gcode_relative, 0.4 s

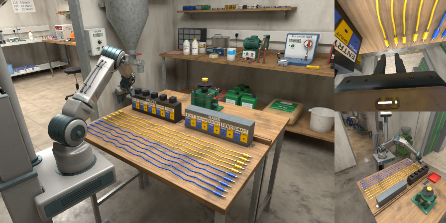R 559 434 101, -4 49 -87, -100 -6 1, 22. Base. Camera -186 -860 664, 61 68 -41, 73 -68 -4

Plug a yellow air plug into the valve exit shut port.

G91 G1 X7.3 Y19.0 Z-31.9 A-0.2 B0.0 C4.5 S22.0
